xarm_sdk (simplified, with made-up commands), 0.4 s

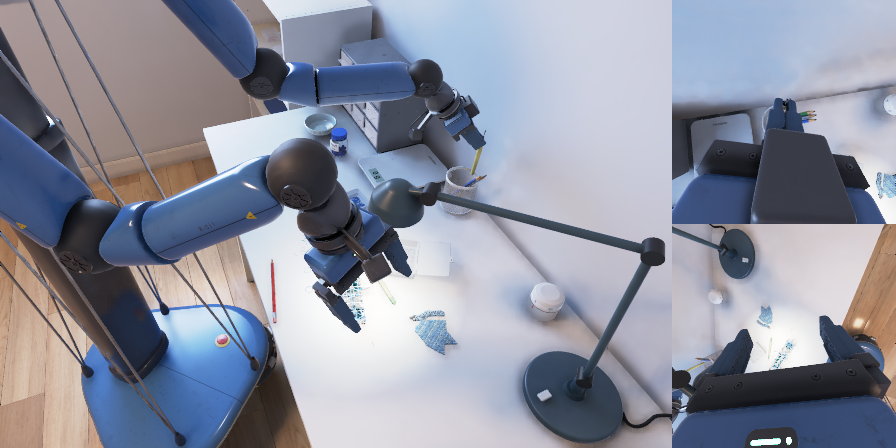R 624 -57 1070, 38 14 -92, -36 -89 -28, 94. L 668 519 956, 57 35 -75, 46 -89 -7, 6. Camera 727 -425 1591, -28 64 -71, 92 40 0
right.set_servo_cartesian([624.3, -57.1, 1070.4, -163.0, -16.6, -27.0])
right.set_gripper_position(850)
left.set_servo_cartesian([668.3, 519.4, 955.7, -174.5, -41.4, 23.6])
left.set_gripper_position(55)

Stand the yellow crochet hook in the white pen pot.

right.set_servo_cartesian([624.4, -57.3, 1070.4, -163.0, -16.6, -27.0])
left.set_servo_cartesian([666.0, 523.4, 892.5, -174.5, -41.5, 23.5])
left.set_gripper_position(0)
